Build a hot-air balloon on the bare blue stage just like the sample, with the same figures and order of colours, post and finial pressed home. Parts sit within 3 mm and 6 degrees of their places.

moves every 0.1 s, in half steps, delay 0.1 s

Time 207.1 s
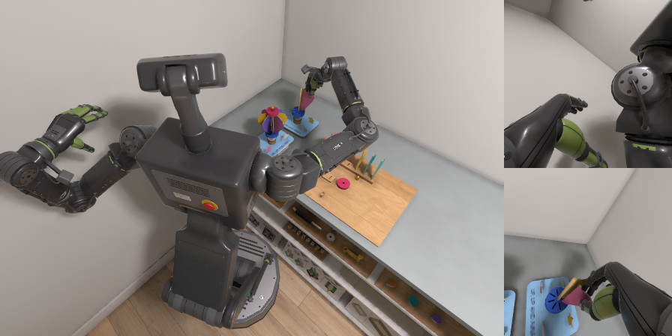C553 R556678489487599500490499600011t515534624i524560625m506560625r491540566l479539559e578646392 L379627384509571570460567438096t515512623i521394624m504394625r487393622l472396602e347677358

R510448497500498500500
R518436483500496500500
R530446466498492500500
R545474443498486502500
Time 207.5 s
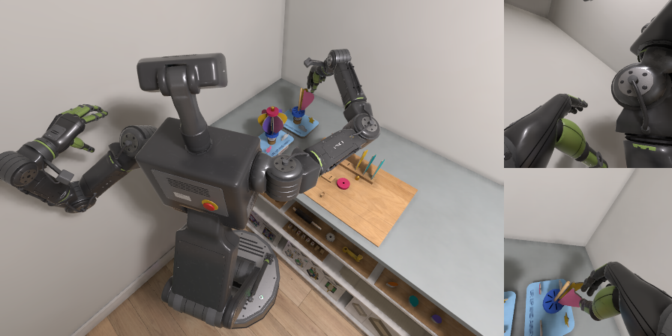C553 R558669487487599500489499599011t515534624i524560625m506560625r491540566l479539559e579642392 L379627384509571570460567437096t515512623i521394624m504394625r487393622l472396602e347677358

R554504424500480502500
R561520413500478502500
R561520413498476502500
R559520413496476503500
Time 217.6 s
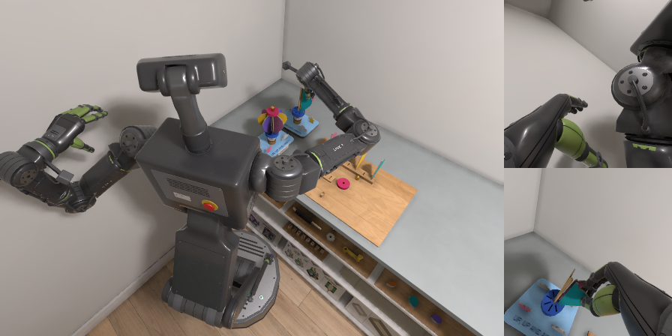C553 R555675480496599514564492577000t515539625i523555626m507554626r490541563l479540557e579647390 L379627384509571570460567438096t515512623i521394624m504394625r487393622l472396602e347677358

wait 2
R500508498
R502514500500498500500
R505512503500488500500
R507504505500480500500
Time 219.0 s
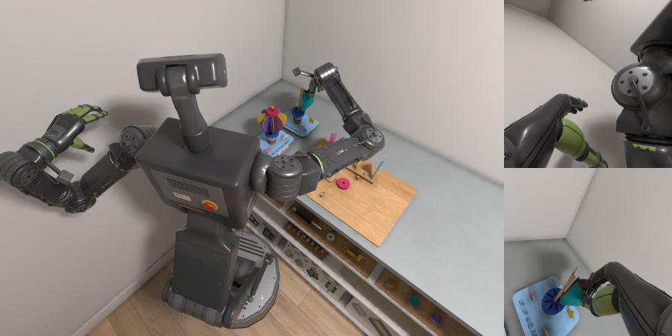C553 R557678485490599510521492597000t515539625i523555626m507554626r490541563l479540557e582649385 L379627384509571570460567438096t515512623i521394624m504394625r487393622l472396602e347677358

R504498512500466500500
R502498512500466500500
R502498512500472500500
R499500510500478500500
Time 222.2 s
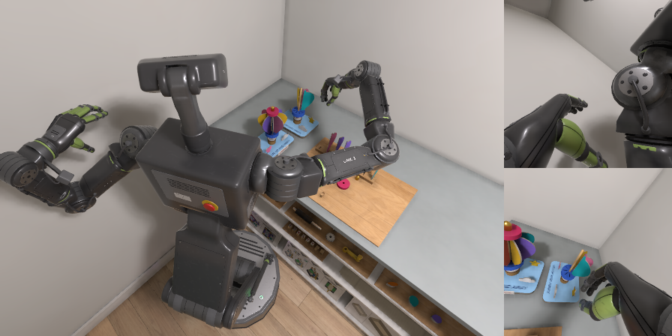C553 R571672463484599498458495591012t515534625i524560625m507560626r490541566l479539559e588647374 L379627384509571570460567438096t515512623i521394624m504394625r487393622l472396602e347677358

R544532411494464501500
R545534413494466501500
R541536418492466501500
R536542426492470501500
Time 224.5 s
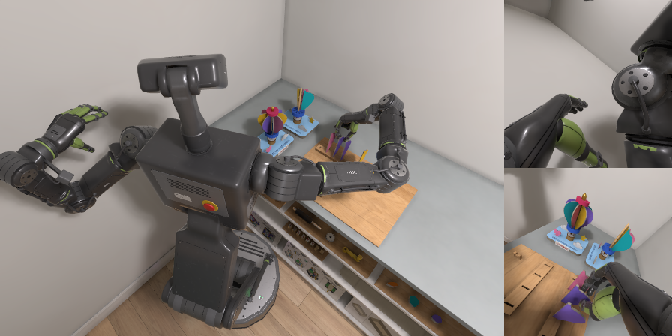C553 R585695435486598485428500569011t515534625i524560625m507560626r490541566l479539559e591653358 L379627384509571570460567438096t515512623i521394624m504394625r487393622l472396602e346677358

Rt500506500i500494500m500494500
Rt500506500i500494500m500494500
R498488500t500504499i500498500m500497499
R498470500i499499499r500500498l500501499
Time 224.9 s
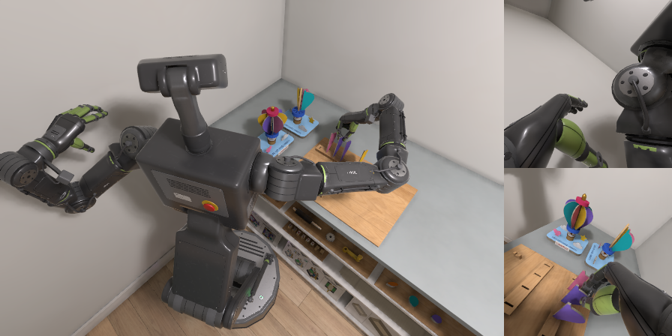C553 R585694435486598485428500569000t515539626i524554626m507553627r490541566l479539559e591653358 L379627384509571570460567438096t515512623i521394624m504394625r487393622l472396602e346677358

R500448500l500501498
R498428500r500500497e505470507
R488422500500508500500i500499499
R473430498500522500500
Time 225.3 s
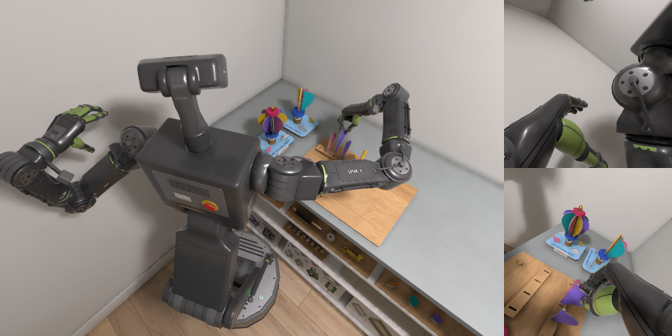C553 R585682435486598485428500570000t515539625i523555626m507554626r490541563l479540557e592649358 L379627384509571570460567438096t515512623i521394624m504394625r487393622l472396602e346677358

R463446495502530500500
R459460494502534500500
R457470496502536500500
R460474501502536500500
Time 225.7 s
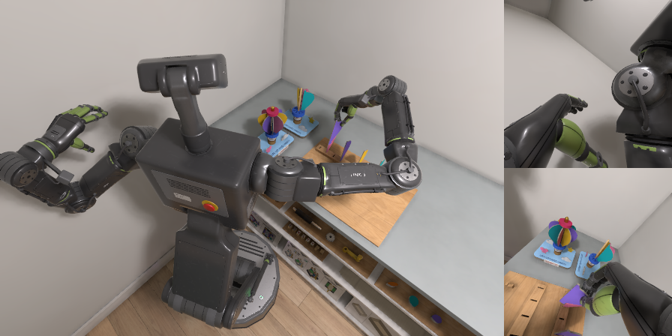C553 R577672434484598490446500584000t515539625i524555625m507554626r490541563l479540557e593645351 L379627384509571570460567438096t515512623i521394624m504394625r487393622l472396602e346677358

R463478507502536500500
R463482513502536500500
R465486521502536500500
R470490530502536500500
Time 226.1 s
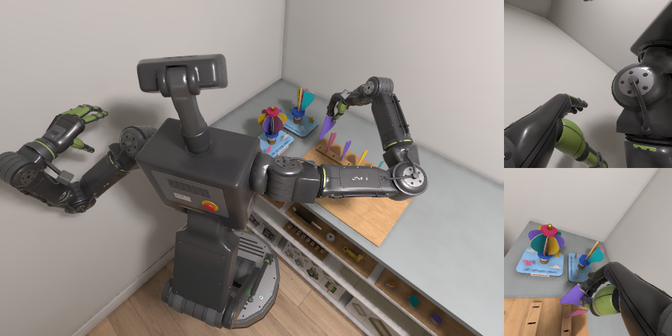C553 R569667436483598496470499595000t515539625i524555625m507554626r490541563l479540557e594643345 L379627383509571570460567438096t515512623i521394624m504394625r487393622l472396602e346677358

R473494538502536500500
R474498544502536500500
R474500546502536500500
R474500546502536498500
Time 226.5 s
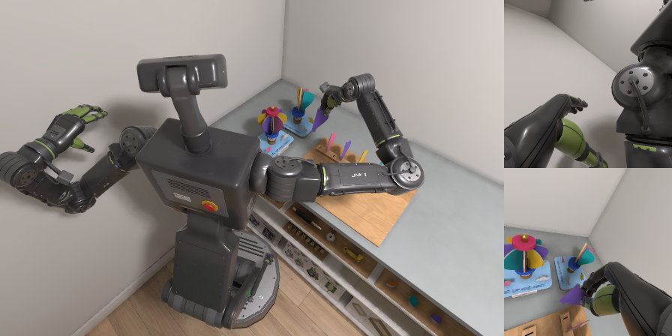C553 R563667444483599502497498600000t515539625i524555625m507554626r490541563l479540557e594643350 L379627384509571570460567438096t515512623i521394624m504394625r487393622l472396602e346677358

R476498546502536498500
R478500545500536498500
R484498545500536498500e489498556
R492498544502536498500e487494554
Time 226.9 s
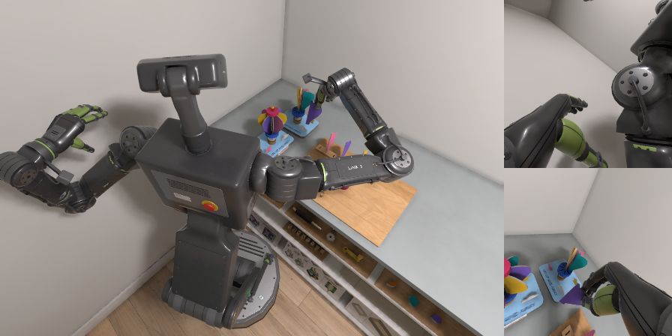C553 R558666454486599506523497597000t515539625i524555625m507554626r490541563l479540557e592644361 L379627384509571570460567438096t515512623i521394624m504394625r487393622l472396602e346677358

R504498544502536498500
R514500543500536498500
R522500541500536498500
R526500541500536498500
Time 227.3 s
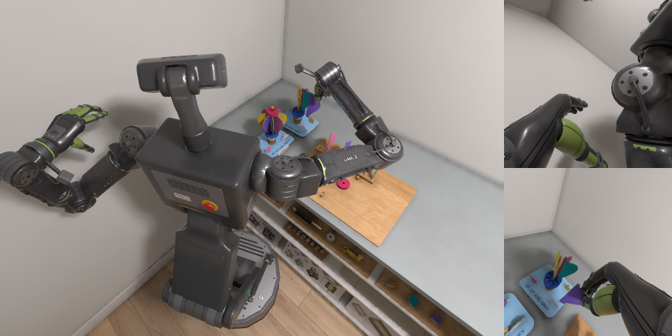C553 R559666463490599510548496587000t515539625i524555625m507554626r490541563l479540557e589644372 L379627384509571570460567438096t515512623i521394624m504394625r487393622l472396602e347677358

R516506544502532498500
R495516553502524498500
R477524554500516498500
R468522545
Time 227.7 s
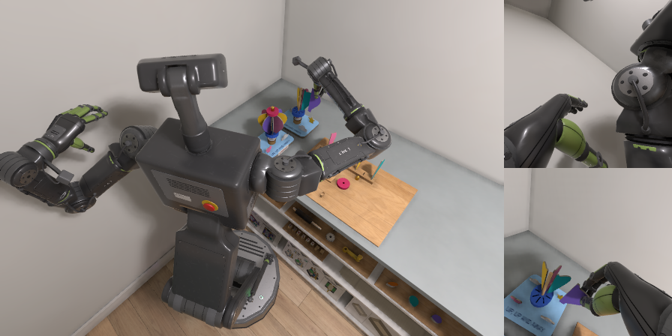C553 R560669474494599512566495575000t515539625i524555625m507554626r490541563l479540557e584644383 L379627384509571570460567438096t515512623i521394624m504394625r487393622l472396602e347677358

R472516528500502500500
hold
Rt501504499i500499500l500500499
hold
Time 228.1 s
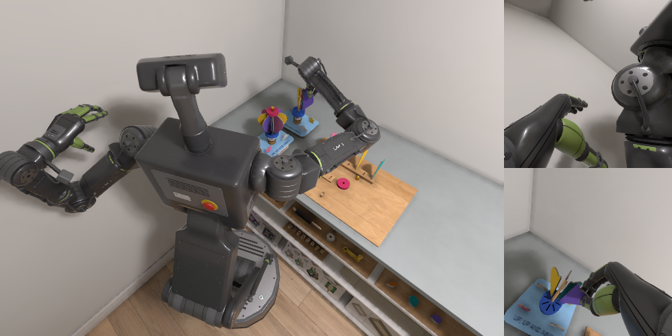C553 R556672479494599512567495574000t515539625i524555625m507554626r490541563l479540557e579646390 L379627384509571570460567437096t515512623i521394624m504394625r487393622l472396602e347677358

hold
R500500500
hold
hold
hold
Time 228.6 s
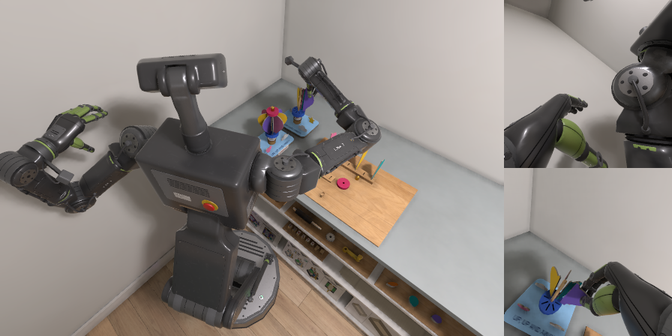C553 R556672479494599512567495574000t515539625i524556626m507554626r490540563l478540556e579646390 L379627384509571570460567438096t515512623i521394624m504394625r487393622l472396602e347677358

hold
hold
hold
R504498499
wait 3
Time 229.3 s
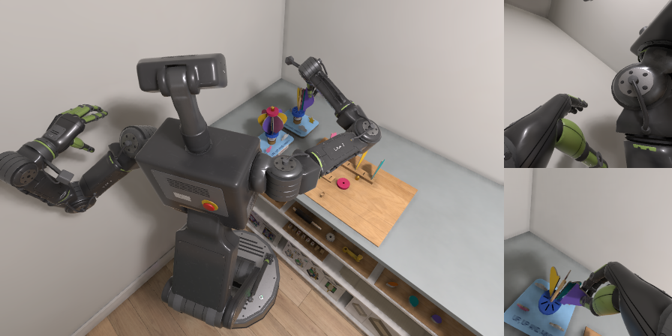C553 R556672479494599512567495574000t515539625i524556626m507554626r490540563l478540556e579646390 L379627384509571570460567438096t515512623i521394624m504394625r487393622l472396602e347677358

R496504503500496500500
R493506505500492500500
R493508507498490500500
R493506507498490502500
hold
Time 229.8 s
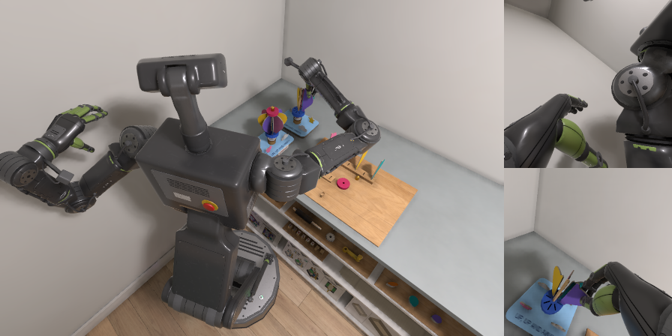C553 R555673480494599511564495577000t515539625i524556626m507554626r490540563l478540556e579646390 L379627384509571570460567438096t515512623i521394624m504394625r487393622l472396602e347677358

hold
hold
hold
R502500500
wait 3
R500500500
R498502502
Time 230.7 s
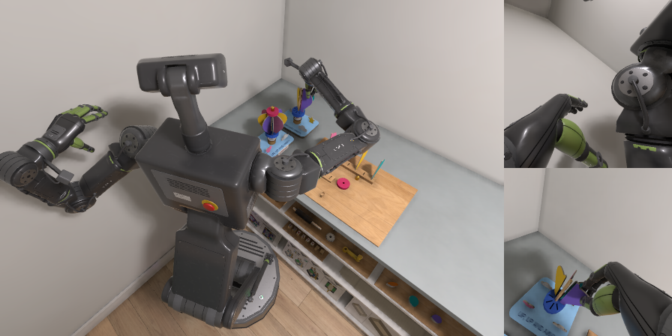C553 R554674480493599511562496579000t515539625i524556626m507554626r490540563l478540556e579646390 L379627384509571570460567438096t515512623i521394624m504394625r487393622l472396602e347677358

R498504502
hold
R502502500
R502504500
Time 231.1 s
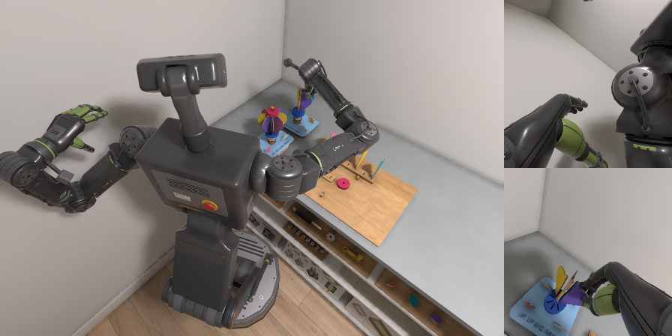C553 R554674481493599511562496579000t515539625i524556626m507554626r490540563l478540556e579647391 L379627384509571570460567438096t515512623i521394624m504394625r487393622l472396602e347677358

R502504500
R502504500e503496495
hold
hold
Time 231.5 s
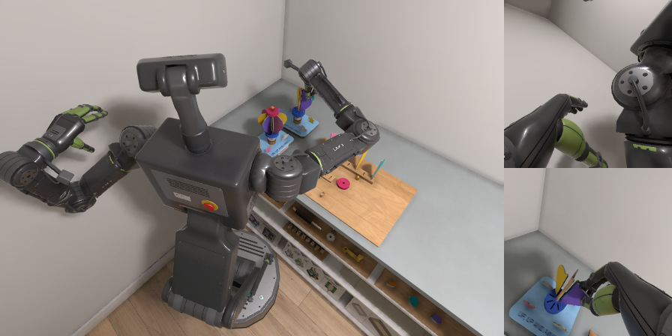C553 R554676481493599510562496579000t515539625i524556626m507554626r490540563l478540556e579647390 L379627384509571570460567438096t515512623i521394624m504394625r487393622l472396602e347677358

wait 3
R500508498500498498500
R500516498502496498500
R502514502502490500500
R507504505500480500500
